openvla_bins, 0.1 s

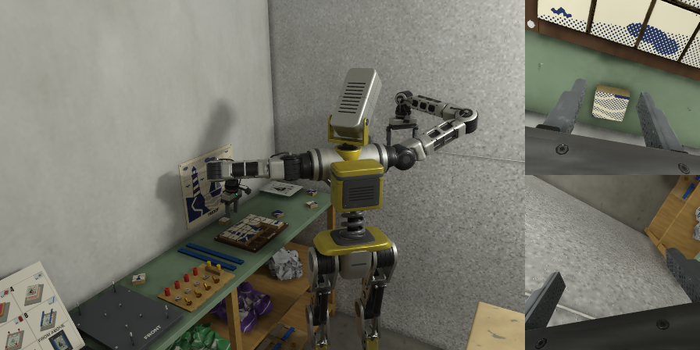R 643 -147 1879, 6 94 35, -99 9 -9, 110. L -150 187 2003, -2 92 39, -50 33 -80, 56. Base. Camera 920, -6 -94 -35

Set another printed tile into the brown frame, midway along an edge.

128 128 128 128 128 128 255 119 129 133 129 125 129 130 128 128 128
